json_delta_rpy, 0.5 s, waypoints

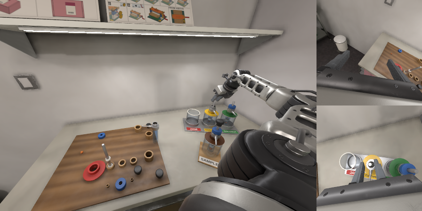R 246 -789 1071, 43 -29 -85, -56 -83 0, 27. L 450 247 1169, 82 -17 -54, -20 -98 1, 110. Base. Head -48 29. Camera 101 -67 1372, 59 -65 -48, -74 -67 0

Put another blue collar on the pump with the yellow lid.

{"right": {"position": {"x": 37.3, "y": 75.9, "z": 21.2}, "rotation": {"roll": 0.5, "pitch": 1.7, "yaw": 5.4}, "grip": 0.57}, "left": {"position": {"x": 0.0, "y": -0.1, "z": -0.2}}, "base": {"forward": 0.1, "left": -0.1, "turn_left": 0.0}}
